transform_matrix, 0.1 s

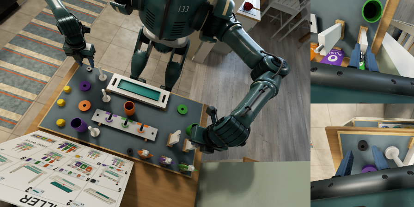R 347 -303 819, 0 0 -100, -25 97 0, 44. L 565 269 886, 0 0 -100, 1 100 0, 11. Base. Camera 702 63 1416, -41 2 -91, -28 95 14
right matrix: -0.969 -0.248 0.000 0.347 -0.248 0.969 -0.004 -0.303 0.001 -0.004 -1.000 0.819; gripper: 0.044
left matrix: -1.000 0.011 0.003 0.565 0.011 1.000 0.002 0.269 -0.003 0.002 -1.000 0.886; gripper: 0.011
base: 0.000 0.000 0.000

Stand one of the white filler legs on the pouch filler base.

left matrix: -1.000 0.011 0.002 0.565 0.011 1.000 0.002 0.269 -0.002 0.002 -1.000 0.894; gripper: 0.000
